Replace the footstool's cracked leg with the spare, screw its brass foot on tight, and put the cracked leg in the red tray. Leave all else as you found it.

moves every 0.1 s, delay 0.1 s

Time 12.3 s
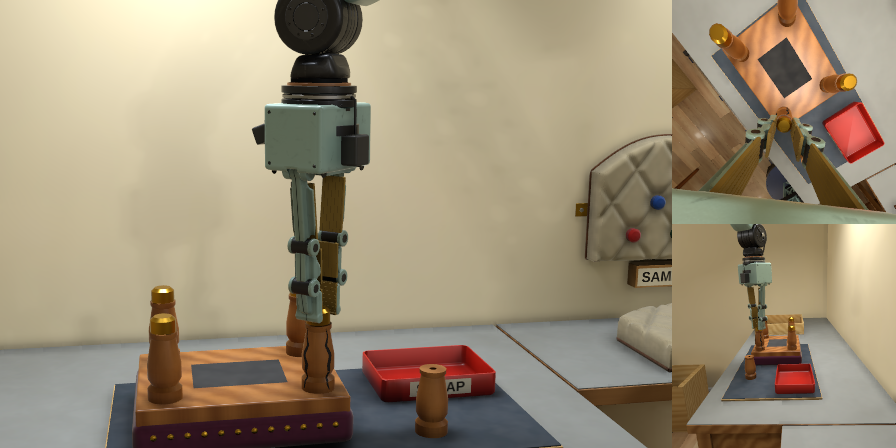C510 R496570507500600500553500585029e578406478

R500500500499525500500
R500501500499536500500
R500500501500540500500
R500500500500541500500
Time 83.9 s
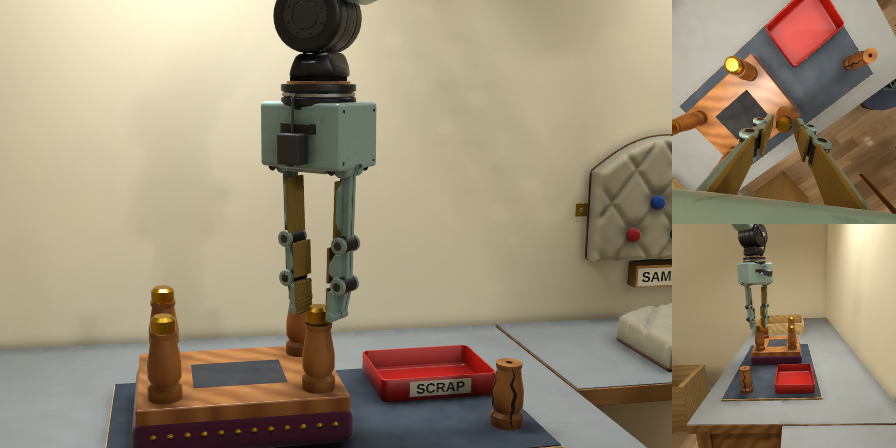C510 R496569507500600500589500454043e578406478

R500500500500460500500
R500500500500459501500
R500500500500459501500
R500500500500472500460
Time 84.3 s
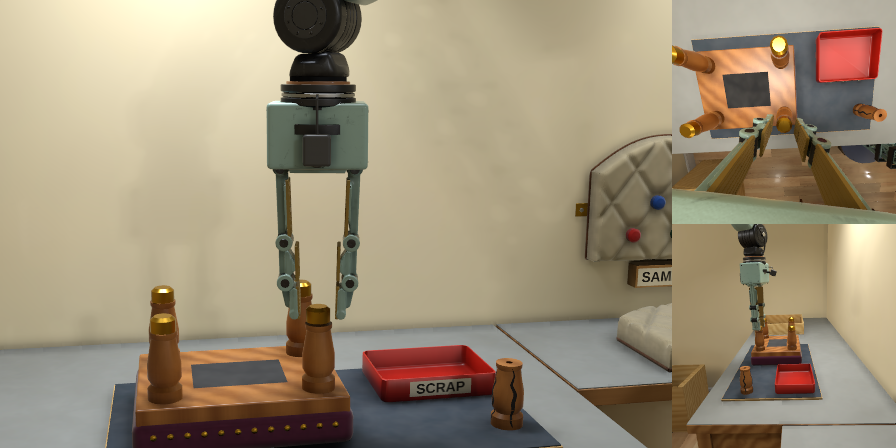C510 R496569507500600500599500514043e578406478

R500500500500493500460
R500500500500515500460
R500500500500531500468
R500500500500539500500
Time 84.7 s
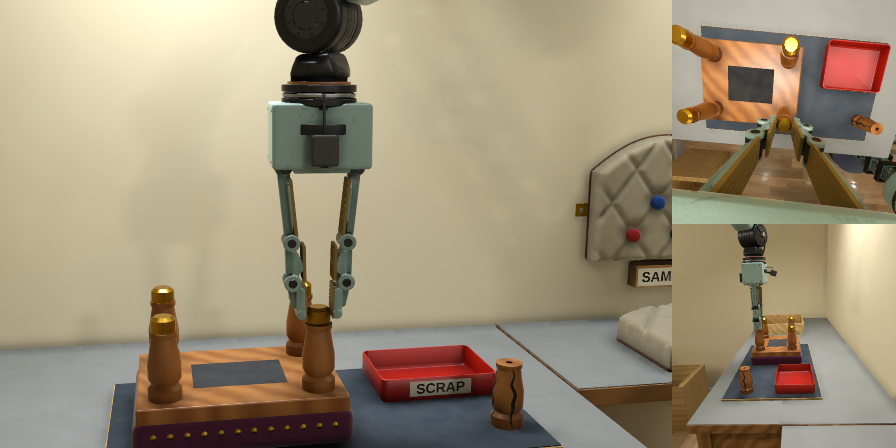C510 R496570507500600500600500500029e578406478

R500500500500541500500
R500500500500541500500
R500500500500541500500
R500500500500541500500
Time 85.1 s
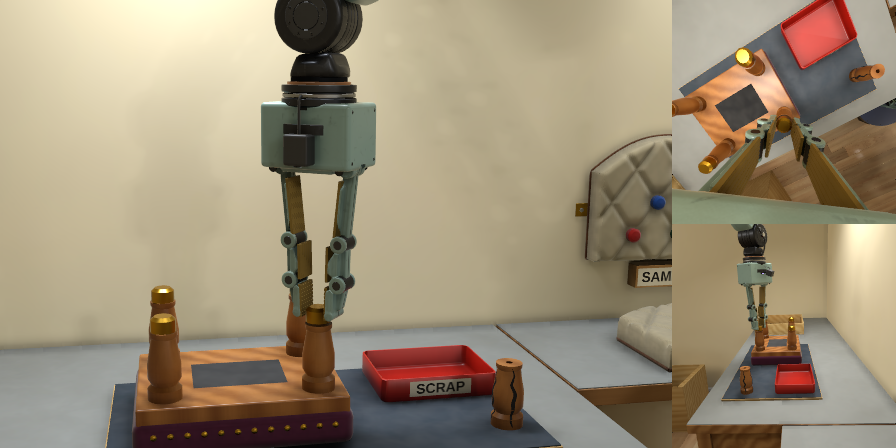C510 R496570507500600500581500442029e578406478

R500500500500541500500
R500500500500540500500
R500500500500540500500
R500500500500541500500
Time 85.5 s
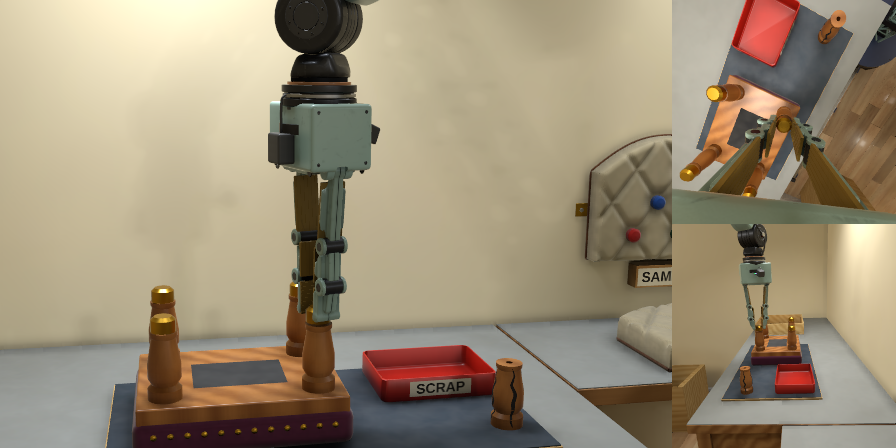C510 R496570507500600500533500406029e578406478

R500500500500541500500
R500500500499541500500
R500500500500541500500
R500500500500541500500
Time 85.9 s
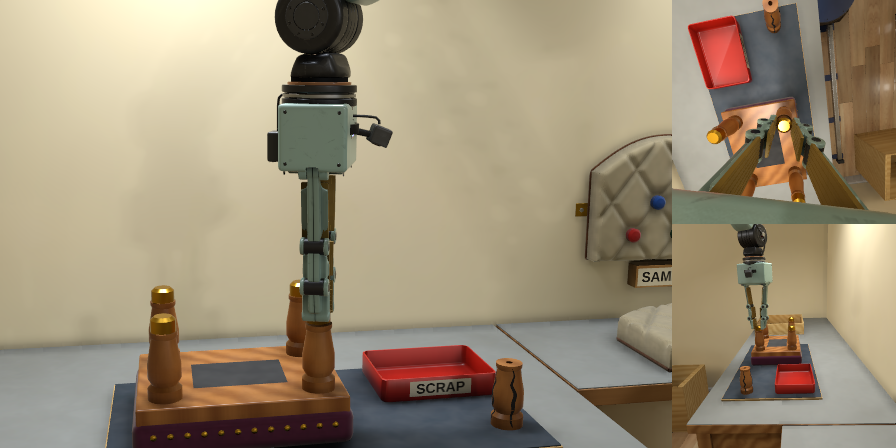C510 R496570507500600500472500404029e578406478

R500500500499540500500
R500500500499540500500
R500500500500541500500
R500500500500541500500
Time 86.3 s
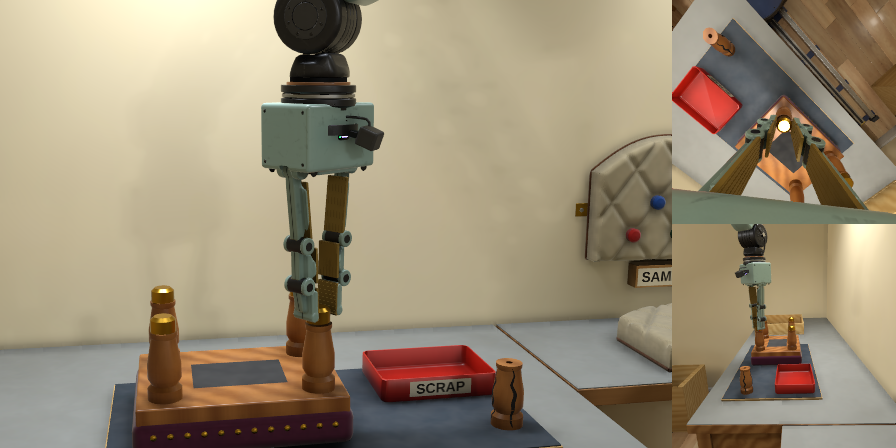C510 R496570507500600500422500438029e578406478

R500500500500541500500
R500500500500540500500
R500500500500540500500
R500500500500541500500
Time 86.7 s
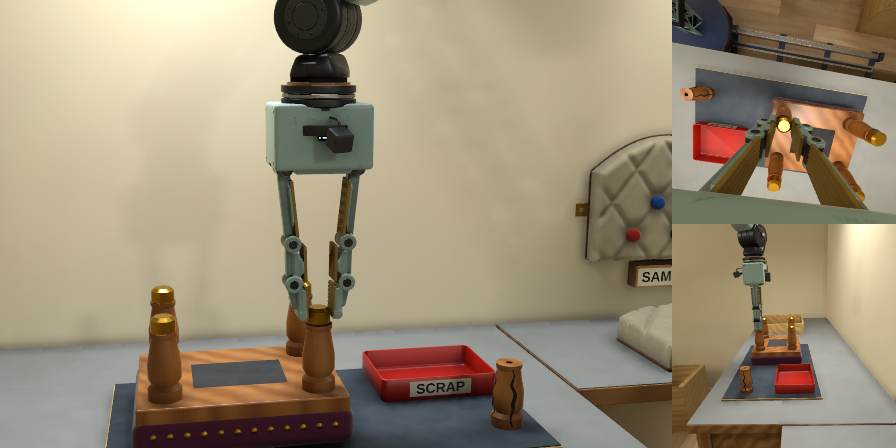C510 R496570507500600500400500494029e578406478

R500500500500541500500
R500500500500541500500
R500500500500540500500
R500500500500540500500
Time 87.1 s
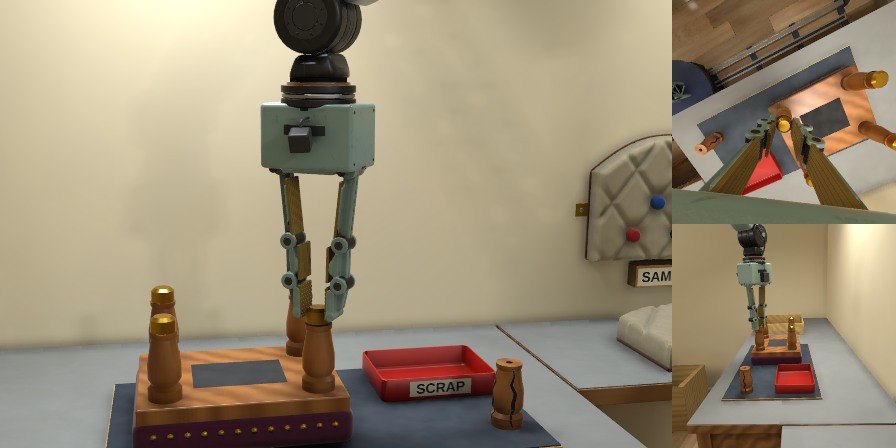C510 R496570507500600500415500553029e578406478

R500500500500541500500
R500500500500541500500
R500500500500541500500
R500500500500541500500
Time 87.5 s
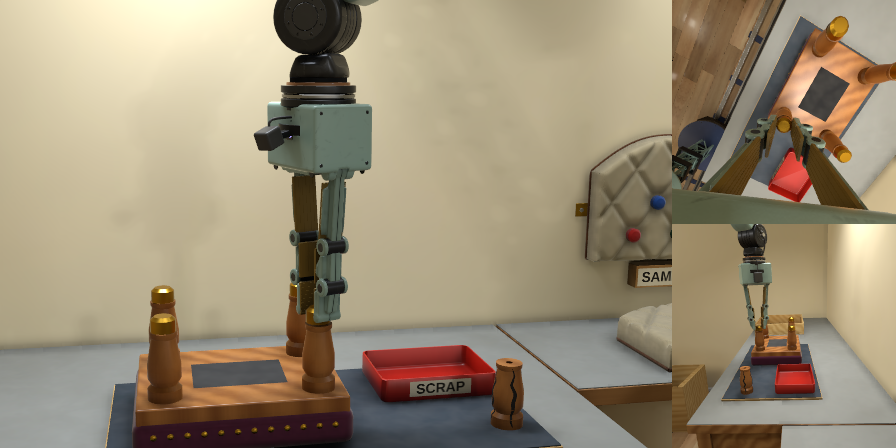C510 R496570507500600500462500593029e578406478

R500500500500541500500
R500500500500537500500
R500500500500523500500
hold
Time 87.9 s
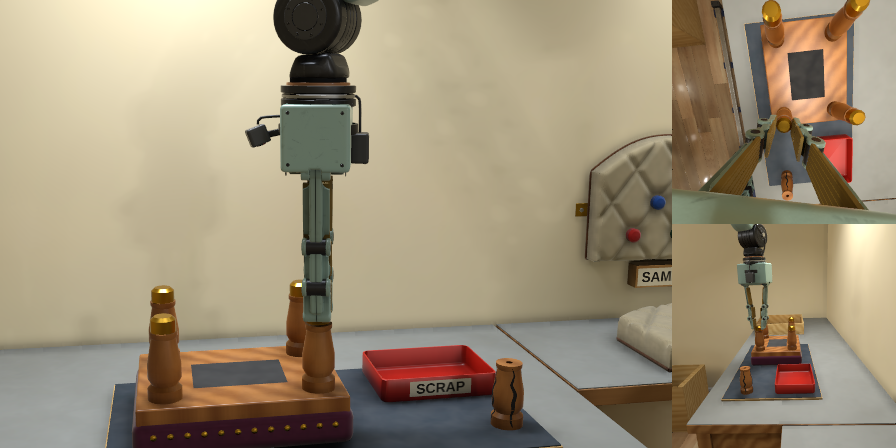C510 R496570507500600500512500599029e578406478

R500500500500501500500
hold
R500500500500499500513
R500500500500494500500
R500500500500488500500
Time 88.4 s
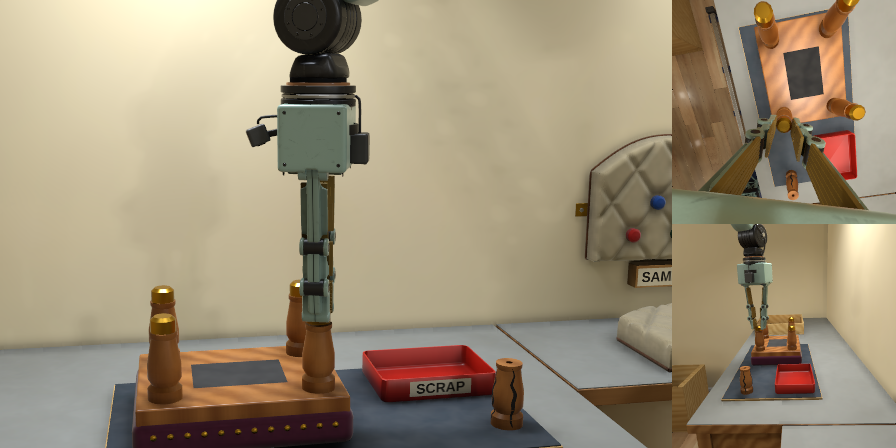C510 R496570507500600500509500600032e578406478

R500500500500476500500
R500500500500465500500
R500500500500460500500
R500500500500460500500
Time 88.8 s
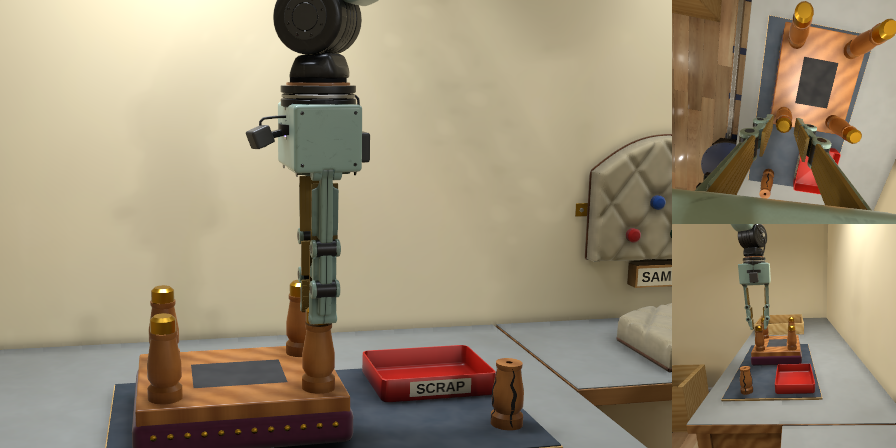C510 R496570507500600500464500593043e578406478

R500500500500460500500
R500500500500460500500
R500500500499459500500
R500500500499459500500
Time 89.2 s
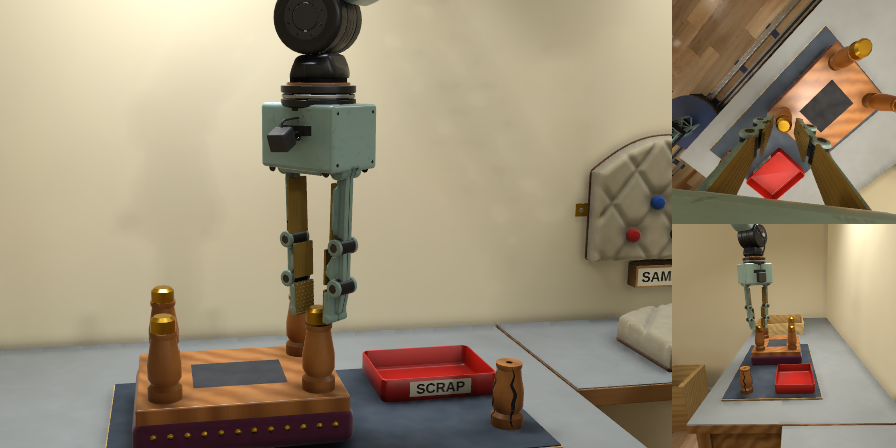C510 R496570507500600500417500555043e578406478

R500500501500460500500
R500500500500460500500
R500500500500460500500
R500500500500460500500
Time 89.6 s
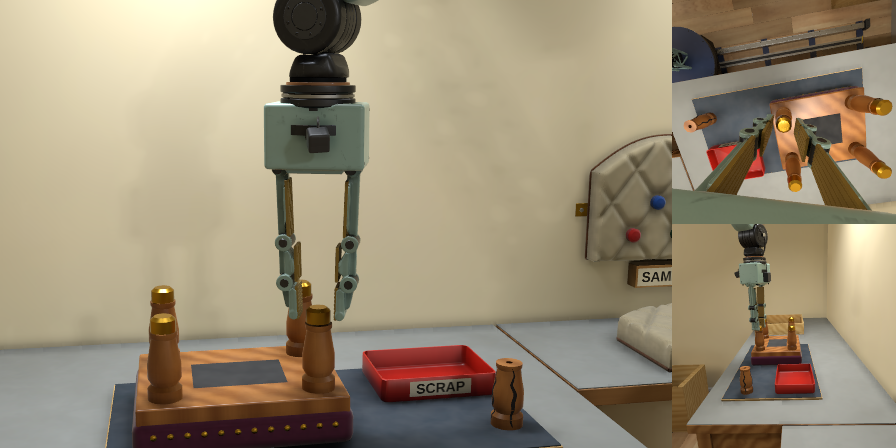C510 R496570507500600500400500497043e578406478

R500500500500460500500
R500500500500460500500
R500500500500460500500
R500500500500459500500
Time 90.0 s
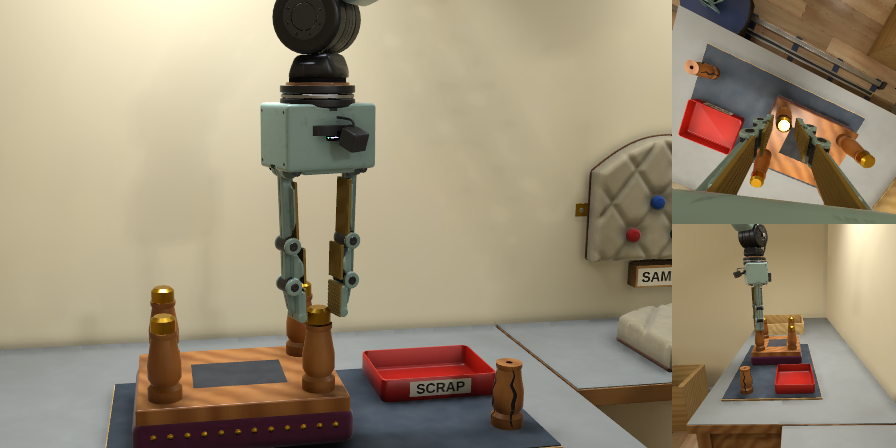C510 R496570507500600500419500441043e578406478

R500500500500459500500
R500500500500460500500
R500500500500460500500
R500500500500460500500
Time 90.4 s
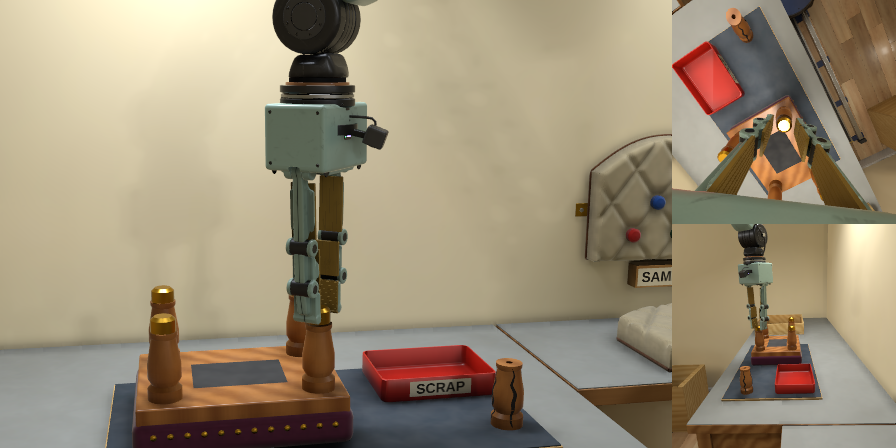C510 R496570507500600500468500405043e578406478

R500500500500460500500
R500500500500460500500
R500500500500460500500
R500500500500460500500
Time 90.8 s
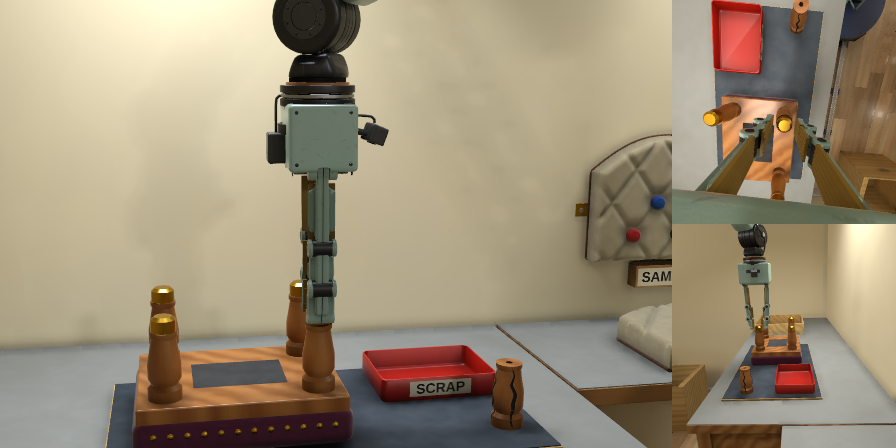C510 R496570507500600500528500404043e578406478

R500500500499460500500
R500500500499460500500
R500500500500460501500
R501500500500460501500
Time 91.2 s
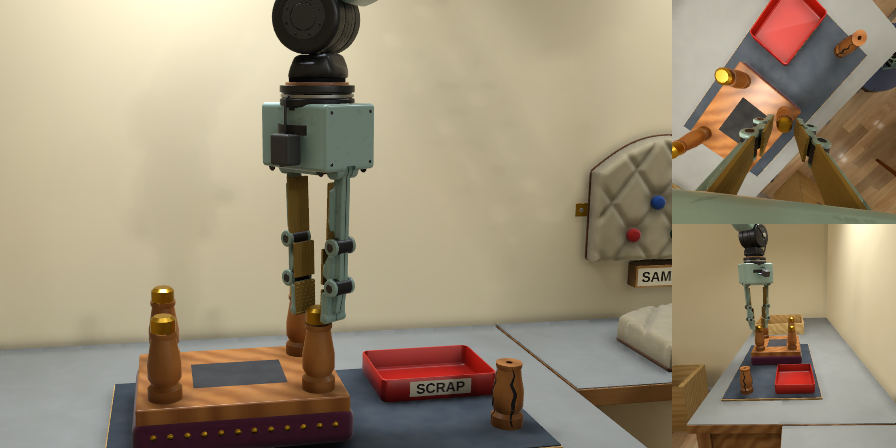C510 R496570507500600500578500437043e578406478

R501500500500460500500
R500500500500460500500
R499500500500460500500
R500500500500460500460
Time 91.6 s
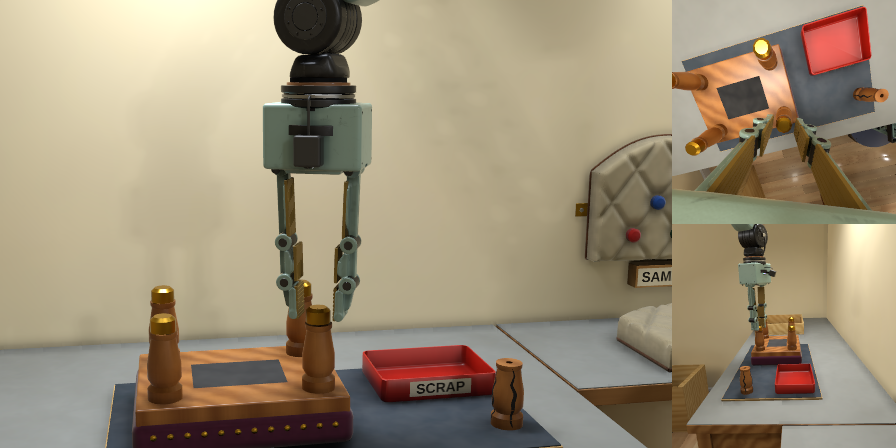C510 R496570507500600500600500494043e578406478

R500501500500474500460
R500500500500495500460
R500500500500516500466
R500500500500532500500
